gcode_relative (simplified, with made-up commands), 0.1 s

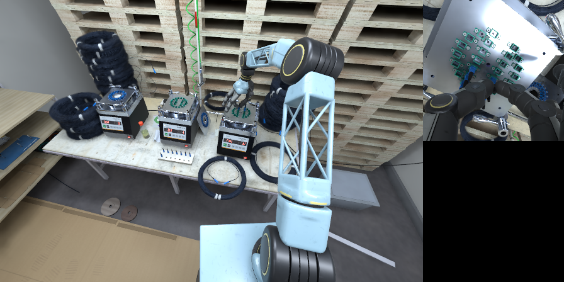R 880 -8 319, -2 7 -100, -23 97 7, 0, tips 0 -11 175, 30 94 176, 0 11 177, -30 95 176. Base. Head -2 50. Camera 16 200 989, 65 -2 -76, -4 -100 0

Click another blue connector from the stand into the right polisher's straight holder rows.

G91 G1 X0.4 Y0.0 Z2.6 A0.0 B0.0 C0.0 S0.5
